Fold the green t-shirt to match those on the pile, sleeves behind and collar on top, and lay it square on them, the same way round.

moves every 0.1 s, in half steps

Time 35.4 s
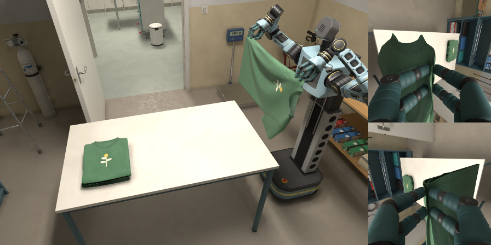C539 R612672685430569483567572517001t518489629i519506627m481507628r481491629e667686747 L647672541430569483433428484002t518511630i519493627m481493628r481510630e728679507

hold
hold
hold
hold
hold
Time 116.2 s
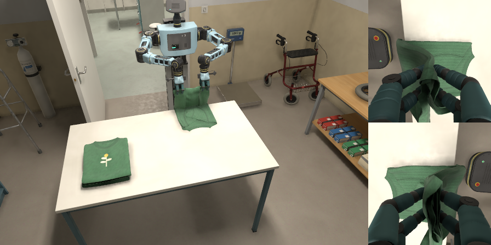C539 R488759651504599486477514596002t518491628i519508629m481509629r481493628e420705698 L534759662504599486523486404001t519510628i519493629m481491630r481508628e577704732

R491500537 L491500537 B515499502
R489498541 L489500539e515498510 B516499503
R487498541500502500500 L487500539e515494510 B516499503
R487498543 L487500541500502500500 B516499502
R488500547 L488498545 B517499502
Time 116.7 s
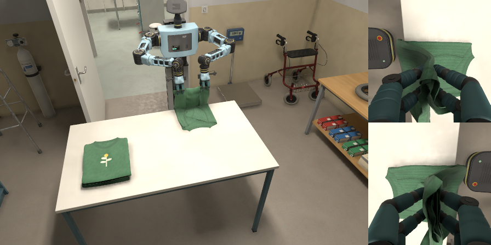C539 R488759651504599486477514596002t518491628i519508629m481509629r481493628e416705690 L534759662504599486523486404001t519510628i519493629m481491630r481508628e582704728

R486500547 L488498545 B517499502
R486500545 L489498543 B517499503
R487498543502502500500 L489500541 B517499503
R487498543 L487498541502502500500 B516499503
R489498543 L487498541 B515499502
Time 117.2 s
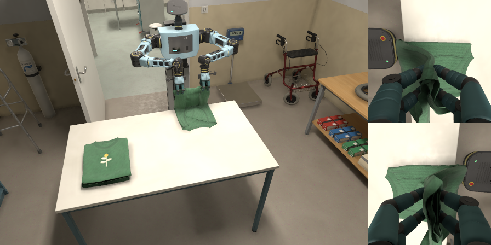C539 R488759651504599486477514596002t518491628i519508629m481509629r481493628e413706682 L534759662504599486524486404001t519510628i519493629m481491630r481508628e588704722

R489498541e483496504 L487498541 B515499502
R489498539e483496504 L489498539 B514499502
R490500535e490498503 L492500533 B513499502
R490500533500502500500e490496503 L492500531 B512499502
R490498531e490496503 L491498527500502500500 B511500501
